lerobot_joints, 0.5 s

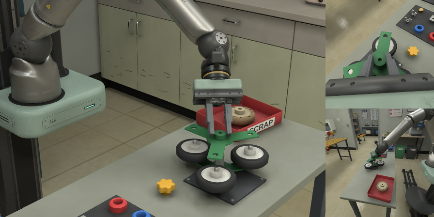R joints -20 36 -1 97 -67 46 -66, 671 62 127, 52 -53 -67, -71 -70 0, 28. Torso joints 452. Camera 1284 -805 662, -61 67 -42, 74 67 0
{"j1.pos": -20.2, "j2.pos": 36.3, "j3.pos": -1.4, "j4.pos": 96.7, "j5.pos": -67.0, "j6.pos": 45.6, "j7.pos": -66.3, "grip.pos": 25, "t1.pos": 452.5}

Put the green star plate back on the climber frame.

{"j1.pos": -20.4, "j2.pos": 36.8, "j3.pos": -1.5, "j4.pos": 96.4, "j5.pos": -67.5, "j6.pos": 45.4, "j7.pos": -65.7, "grip.pos": 16, "t1.pos": 452.6}
